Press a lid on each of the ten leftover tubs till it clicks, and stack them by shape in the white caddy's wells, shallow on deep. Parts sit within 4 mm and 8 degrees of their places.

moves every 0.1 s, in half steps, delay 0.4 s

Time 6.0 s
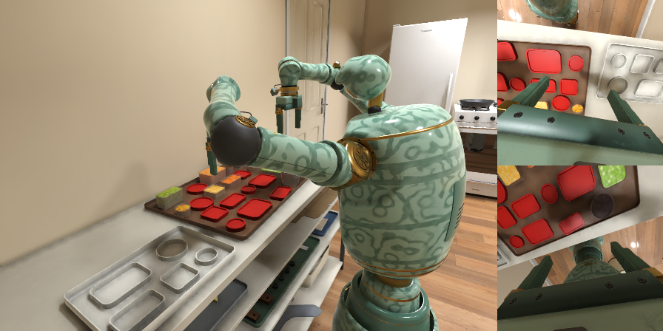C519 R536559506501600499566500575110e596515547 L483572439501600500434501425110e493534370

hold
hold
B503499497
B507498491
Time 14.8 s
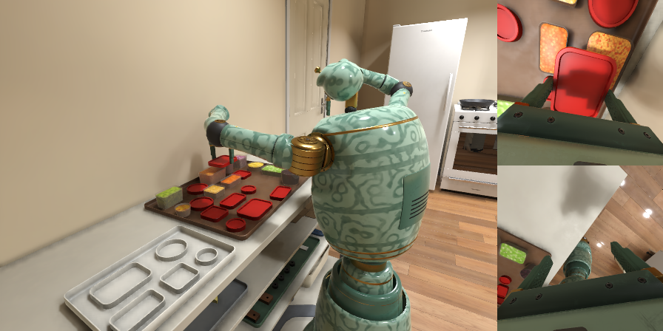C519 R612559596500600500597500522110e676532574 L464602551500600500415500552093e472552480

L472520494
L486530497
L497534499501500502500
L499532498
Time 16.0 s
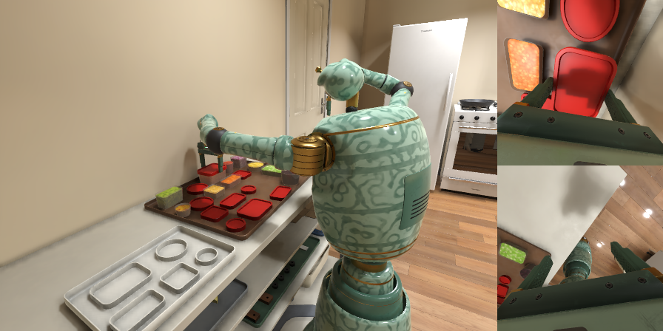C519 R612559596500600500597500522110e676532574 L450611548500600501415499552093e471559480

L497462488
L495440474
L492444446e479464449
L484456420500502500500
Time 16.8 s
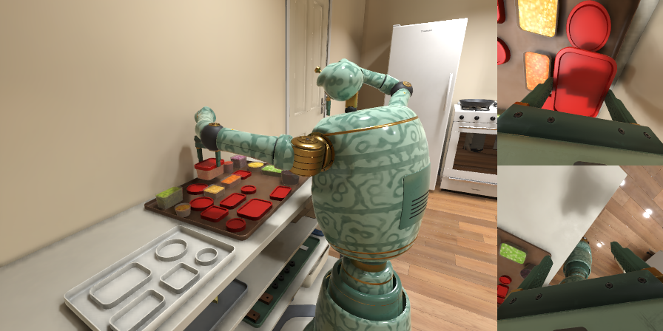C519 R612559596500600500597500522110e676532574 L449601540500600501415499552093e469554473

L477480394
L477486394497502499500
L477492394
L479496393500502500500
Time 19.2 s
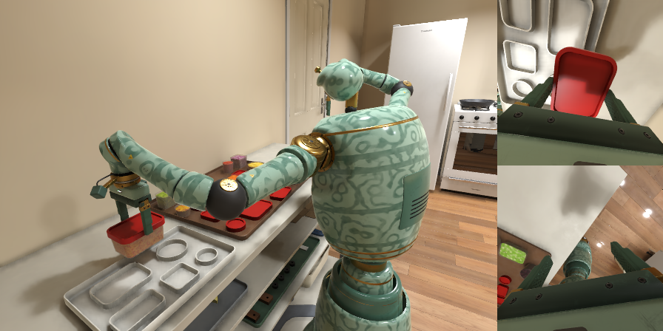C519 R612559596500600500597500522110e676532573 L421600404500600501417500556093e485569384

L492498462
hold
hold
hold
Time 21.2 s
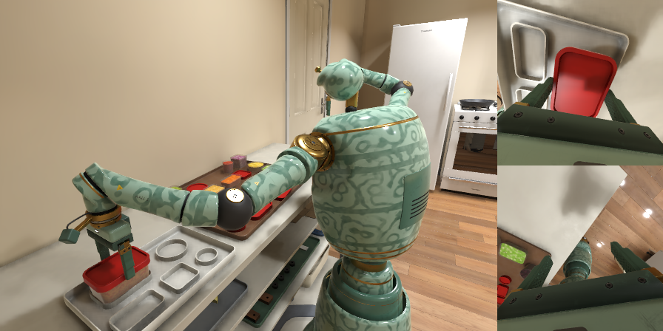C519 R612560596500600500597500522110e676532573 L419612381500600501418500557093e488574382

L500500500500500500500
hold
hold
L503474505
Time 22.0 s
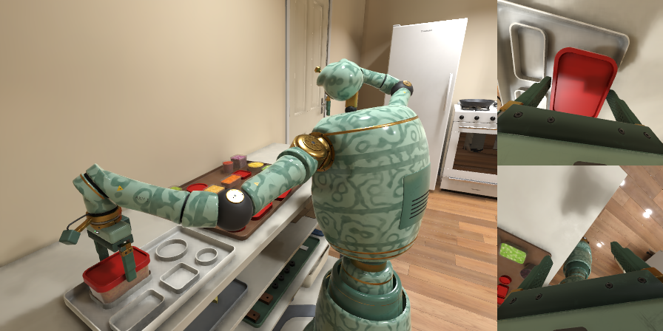C519 R612559596500600500597500522110e676532573 L419612381500600500418500557104e488574382

L540500600502500499487e509502492
L542502606
L543502608
L543502608
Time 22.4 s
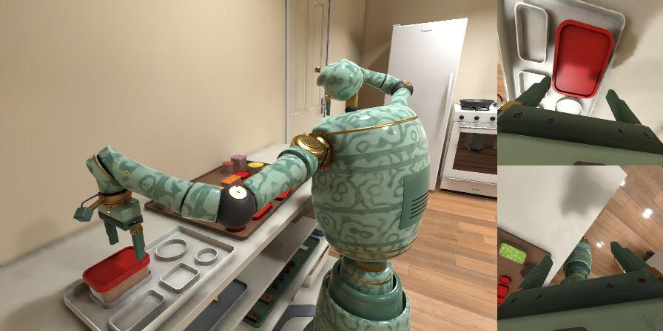C519 R612559596500600500597500522110e676532573 L424605394499600499418500557104e490572380

L542500606e479488516
L543500608e474490522
L543502608e468486528
L543502608502498496500e464484533
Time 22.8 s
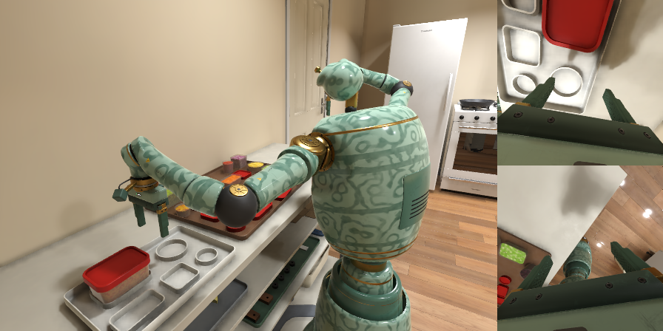C519 R612559596500600500597500522110e676532573 L432605417499600499418500557091e490569380

L543500608
L543500608502500499500
L543502608
L543500608
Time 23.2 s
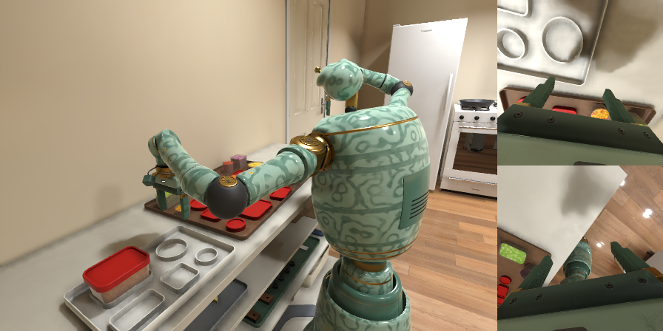C519 R612559596500600500597500522110e676532573 L441605440500600499417500556091e483567385

L543500608
L543500608
L543500608
L543500608e464476589
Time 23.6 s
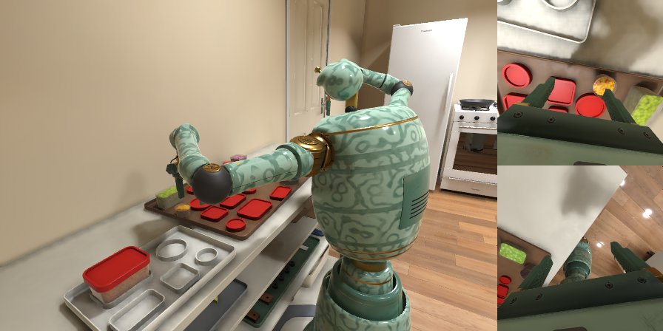C519 R612559596500600500597500522110e676532573 L449605463500600499417500556091e474562397

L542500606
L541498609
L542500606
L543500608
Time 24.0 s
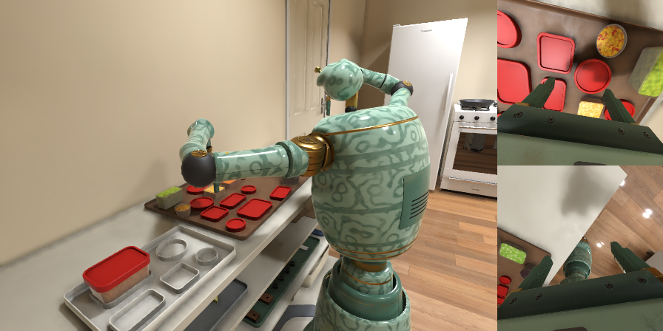C519 R612559596500600500597500522110e676532573 L457606483500600499417500556091e467560411

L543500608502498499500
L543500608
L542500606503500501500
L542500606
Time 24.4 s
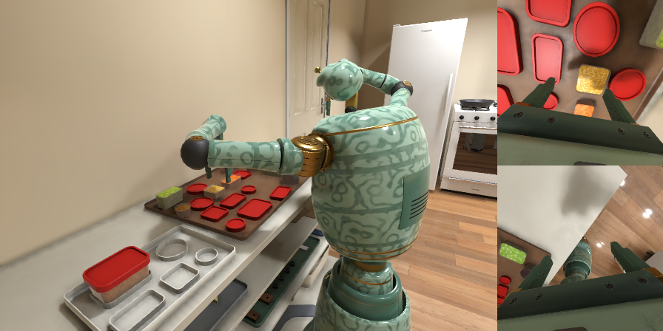C519 R612559596500600501597500522110e676532573 L465606506500600499417501556091e462555432

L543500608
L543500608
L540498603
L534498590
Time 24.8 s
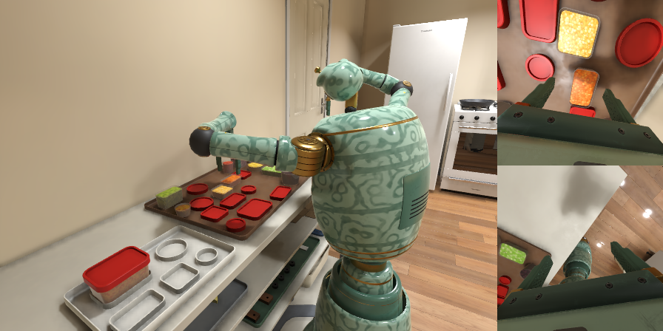C519 R612559596500600500597500522110e676532573 L474606528500600499417501555091e463553456

L526500571
L516500540
L504498514
hold
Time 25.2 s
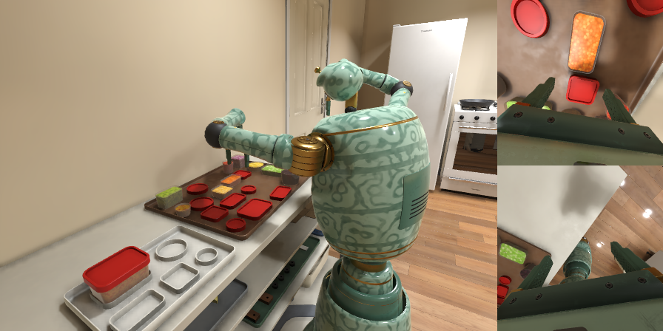C519 R612560596500600500597500522110e676532573 L482606551501600499417501555091e471553478

hold
hold
hold
hold
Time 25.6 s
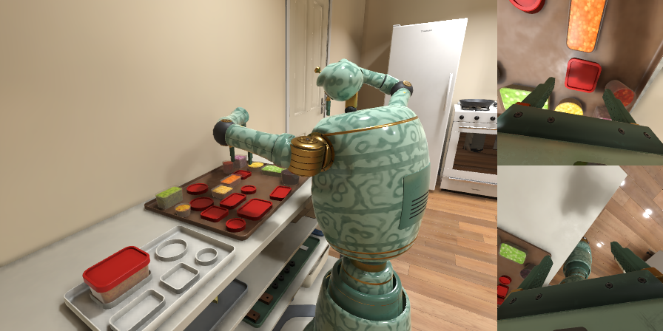C519 R612559596500600500597500522110e676532573 L485606558500600499417500555091e477553487

hold
hold
L497522502500498500500
L494546502
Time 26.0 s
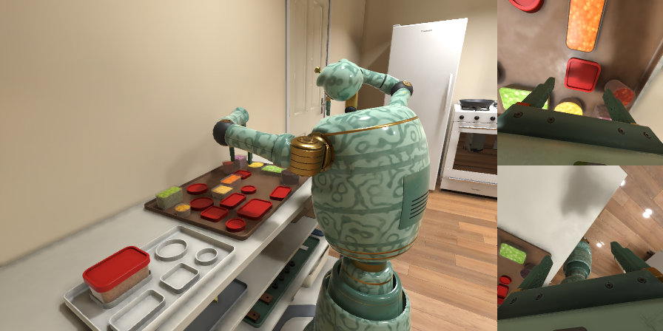C519 R612560596500600500597500522110e676532573 L485606558500600500417500555091e477553487

L496558500
L499556498502500499500
L502548499
L502538499
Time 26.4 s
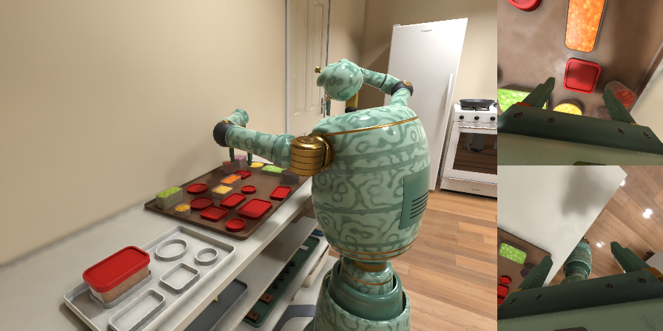C519 R612559596500600500597500522110e676532573 L484610559500600500416500555091e477554488

L500522500
hold
hold
L502498499500500500460
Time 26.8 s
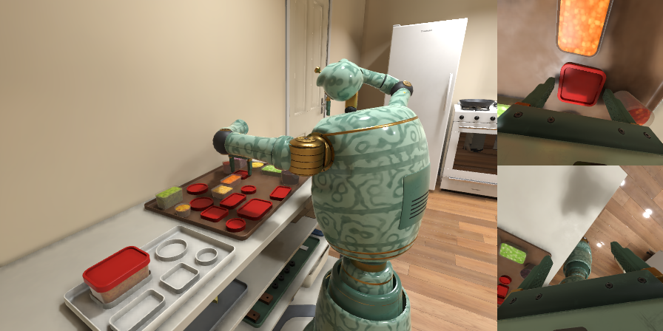C519 R612559596500600500597500522110e676532573 L484622559501600500416500555091e476563488

L500498500500500500460
L499498498500500500460
L501498497500500500490
L502498499500500500490
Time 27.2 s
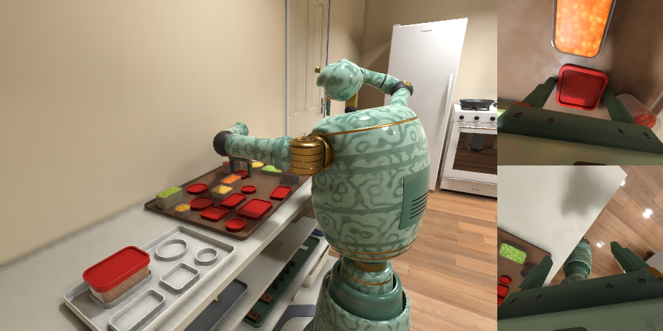C519 R612559596500600500597500522110e676532573 L484623559500600500416500555079e476563488

L500498500500500500490
hold
hold
hold
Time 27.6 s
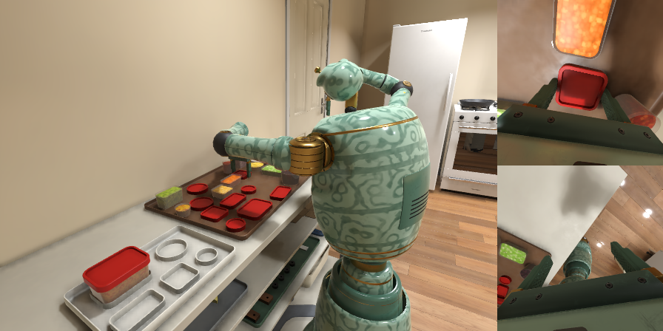C519 R612559596500600500597500522110e676532573 L484623559501600500416500555079e476563488

hold
L502466499
L499434498499500503500
L491420501
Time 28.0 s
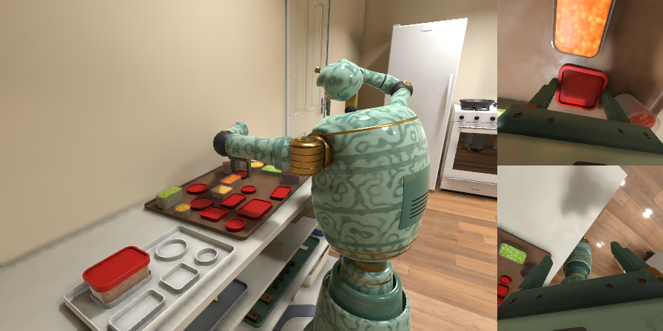C519 R612559596500600500597500522110e676532573 L484623559501600500416500555079e477563488

L480426506
L451444517500498500500
L427464527500496500500
L423478528
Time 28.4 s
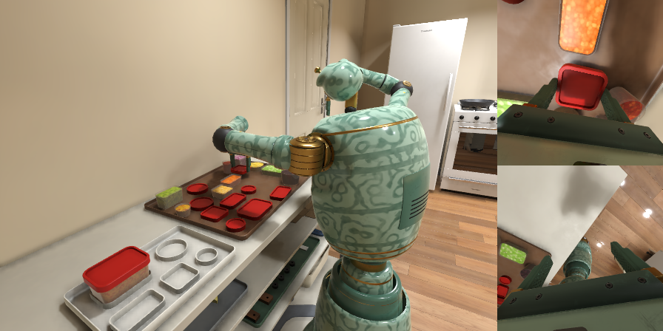C519 R612559596500600500597500522110e676532573 L484614559499600500416499555079e476559487

L434486523
L461492513
hold
hold
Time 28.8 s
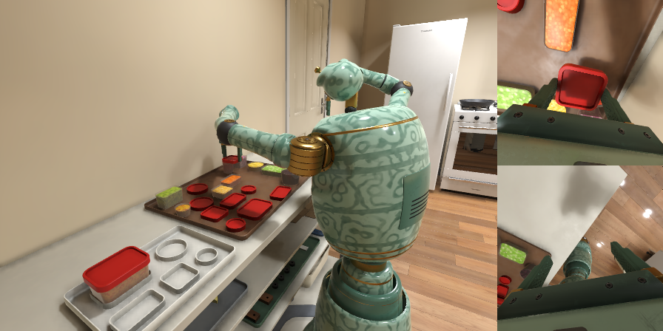C519 R612560596500600500597500522110e676532573 L472603563501600500415501553079e480554491

hold
hold
hold
L502500499
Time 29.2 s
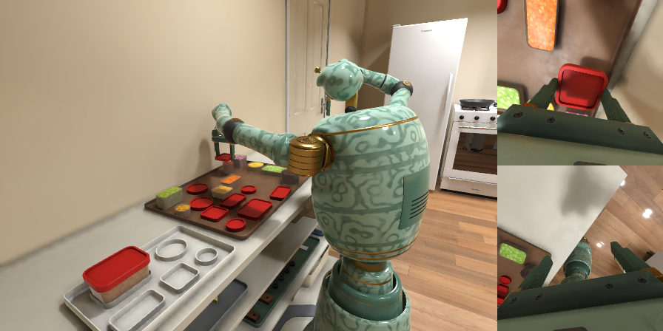C519 R612559596500600500597500522110e676532573 L465602565500600500415500553079e485554497

hold
L501500497
hold
hold
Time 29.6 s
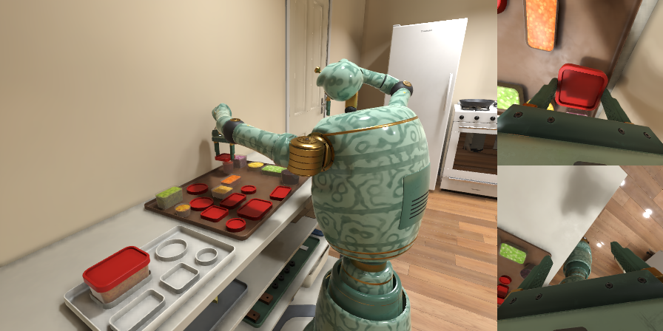C519 R612559596500600500597500522110e676532573 L465602565500600500415500553079e485554497

hold
B501497500
B505487500
B509473500
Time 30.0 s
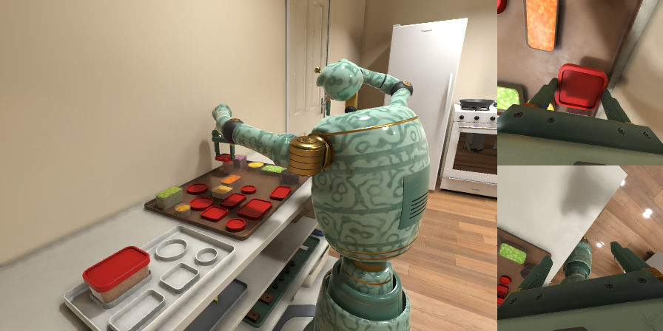C519 R612559596500600500597500522110e676532573 L465602565500600500415500553079e485554496

B513461500
B516452500
B518446501
B518444501
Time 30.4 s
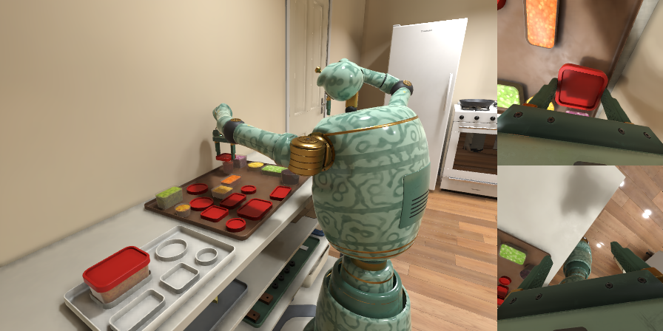C519 R615559600500600501597500522110e679532578 L468602570500600500415500553079e488554501

B517447501
B515454501
B512465500
B507478500
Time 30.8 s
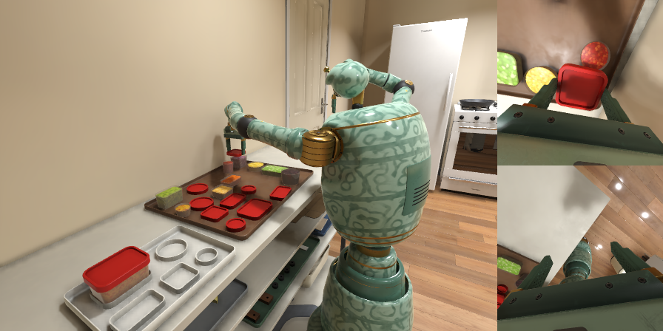C519 R626560618500600500597500522110e688532593 L479602587500600500415500553079e498554516

hold
hold
hold
hold
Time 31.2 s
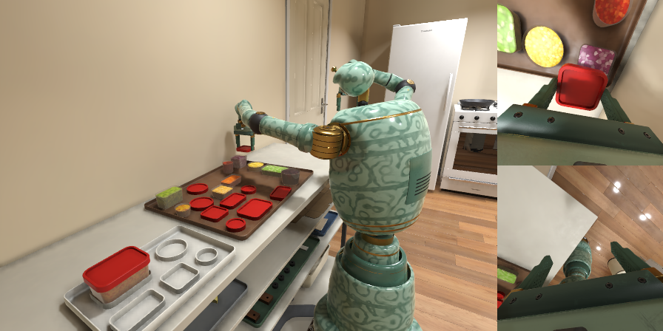C519 R637560634500600500597500523110e700532610 L490602603499600500415500553079e509554532

hold
hold
hold
hold
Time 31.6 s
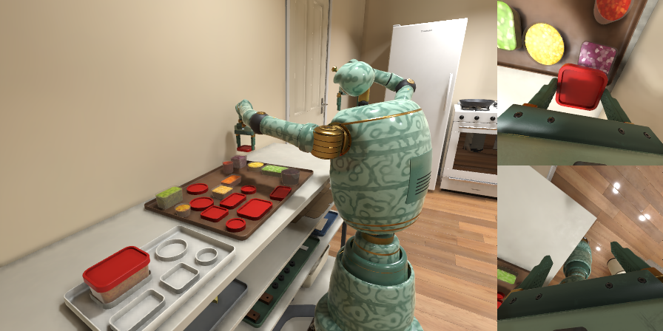C519 R637559634500600500597500523110e701532612 L490602603500600500415500553079e511554534

hold
L476500485
L455502470500498500500
L451506467
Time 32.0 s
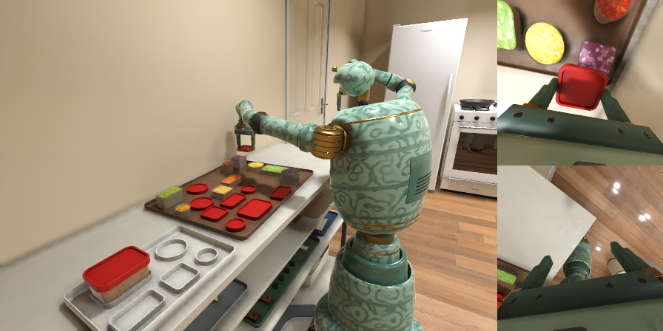C519 R637559634500600500597500523110e701532612 L490602603500600500415500553079e511554534

L459512474
L479520485
L491528494
L498532497
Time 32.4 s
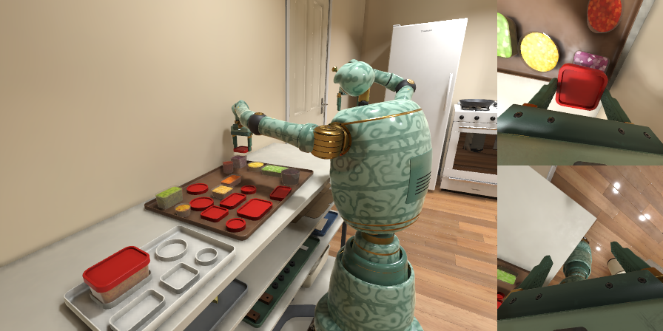C519 R637559634500600500597500523110e701532612 L484603599500600500415500552079e508555532

L499532498
L500530500
L502528499
L502530499
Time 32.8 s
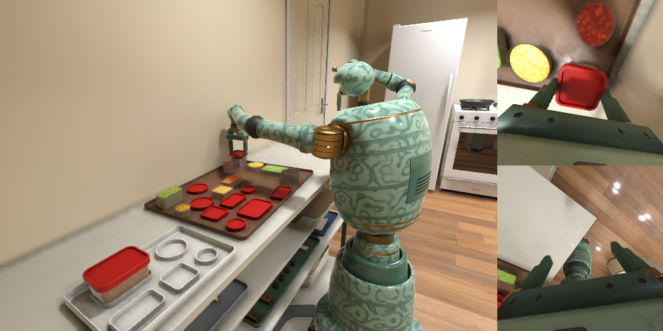C519 R637559634500600500597500523110e701532612 L480608596500600500415500552079e506557529

L500528500
hold
hold
L500508500
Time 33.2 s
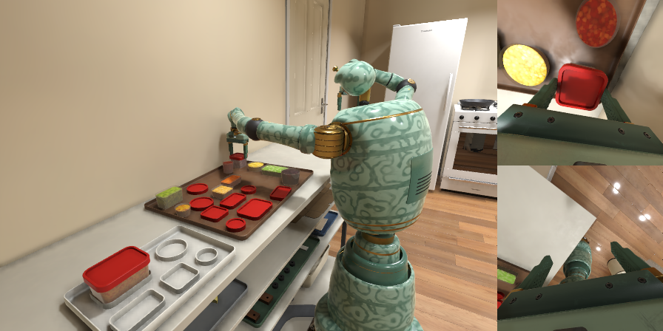C519 R638559634500600501597500523110e701532612 L480611596499600501415499552079e505560529

L501486497
L502452492
L501420480
L505420456e474452455
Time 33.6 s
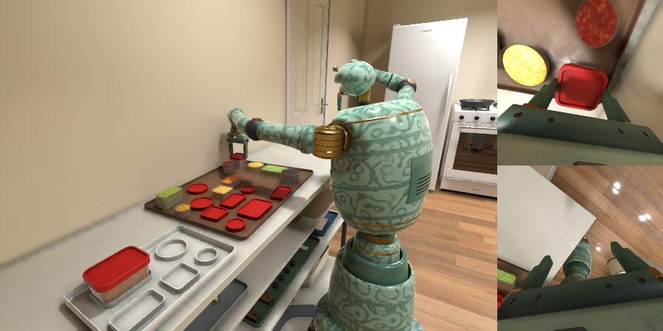C519 R638559634500600500597500523110e701532612 L480611596500600501415499552079e505560529

L503436434
L502460411
L505480397
L508494390499502498500
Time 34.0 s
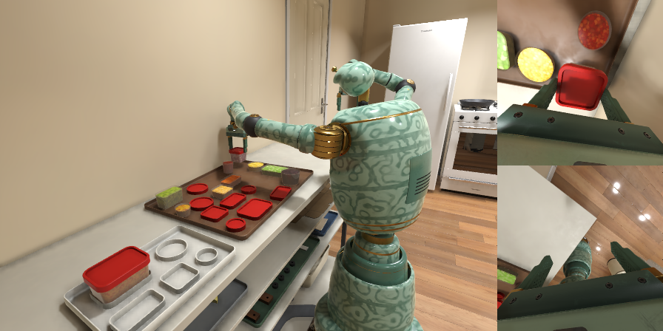C519 R637559634500600500597500523110e701532612 L480600593499600500415499552079e504556527

L507498389
L505502390
L505504390
L507504391498502497500
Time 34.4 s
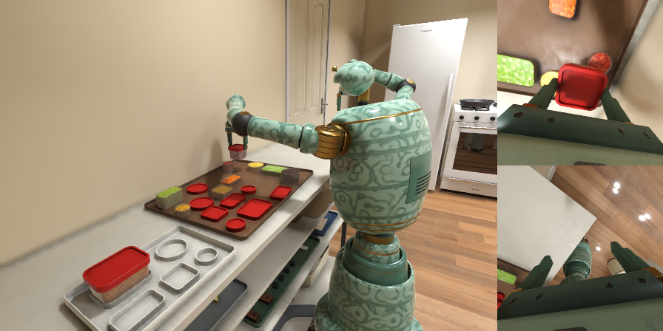C519 R637559634500600500597500523110e701532612 L481593571499600501415498553079e491550501

L507506389
L507508389
L507506391
L507506391497502499500
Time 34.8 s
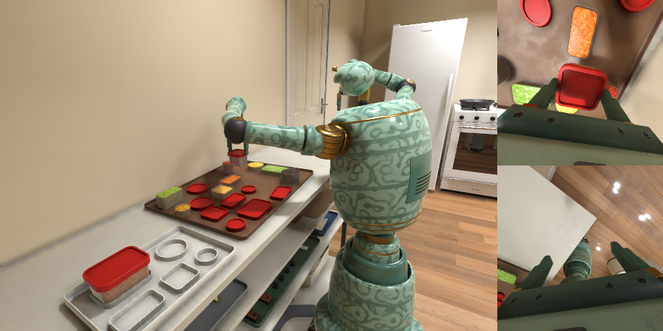C519 R637559634500600500597500523110e701532612 L483594551499600501415499553079e488551483

L507508391
L505508390
L505506390500502500500
L507506391
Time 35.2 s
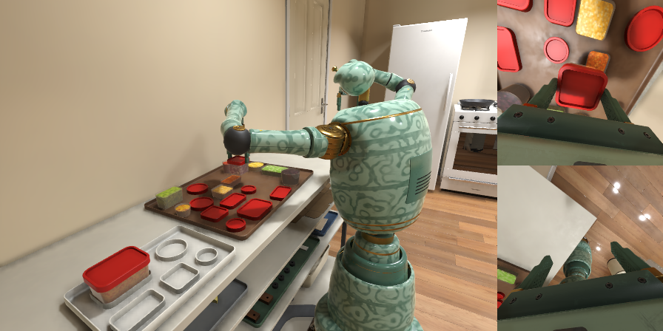C519 R637559634500600500597500523110e701532612 L484596528500600501416499554079e489554460

L508506390
L507508391e564536419
L505510390499502498500e576532425
L507510391e580516432
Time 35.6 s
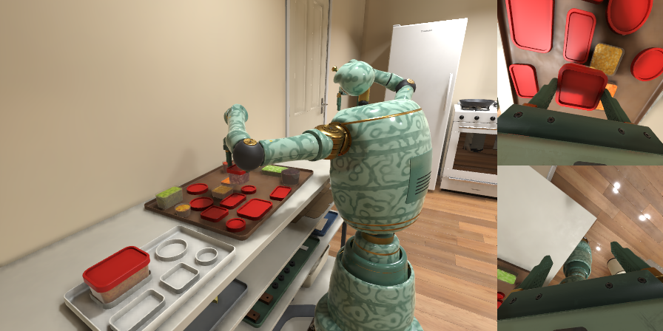C519 R637559634500600500597500523110e701532612 L486598504499600501416499555079e497560439

L508508390e588500434
L507506389e593492441
L505506392498502501500e594488447
L504506410e580484461
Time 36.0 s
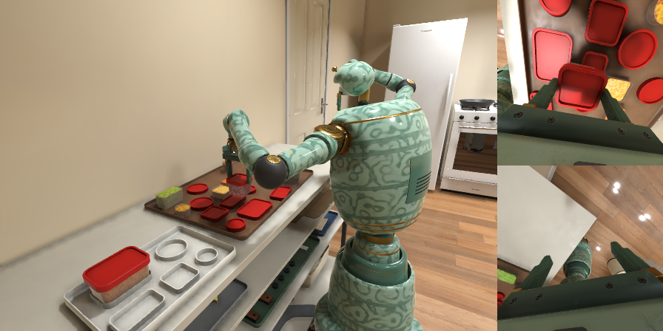C519 R637559634500600500597500523110e701532612 L488600478500600501417499556079e517568417

L504504429e557486478
L503502460
L500498486
hold
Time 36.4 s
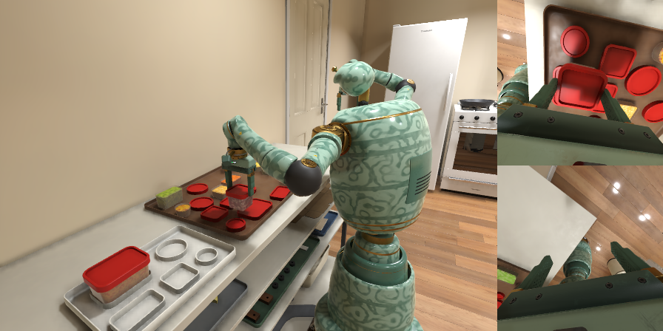C519 R637559634500600500597500523110e701532612 L489601459500600501418499557079e532567408

hold
hold
B499503500
B496508500
